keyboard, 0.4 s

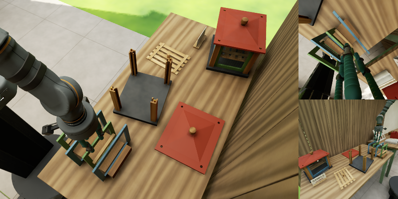R -203 709 257, 0 100 0, 86 0 -51, 45. Base. Camera 1680, -1 86 51, 100 1 0

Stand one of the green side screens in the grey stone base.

> f25 w2
